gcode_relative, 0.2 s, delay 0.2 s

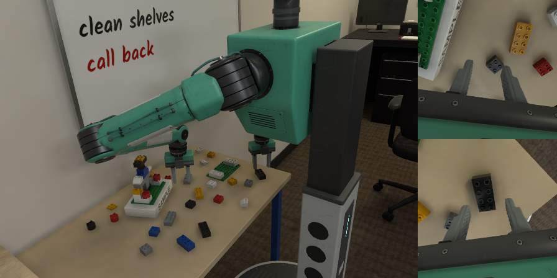R 260 -233 60, -1 1 -100, -63 -78 0, 54. L 435 108 112, 1 -1 -100, -73 -68 0, 44. Base. Camera -375 888 817, 58 -69 -43, -79 -62 -6

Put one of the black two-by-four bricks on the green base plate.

T1 G91 G1 X2.7 Y0.0 Z-6.7 A0.0 B0.0 C-0.3 S53.8
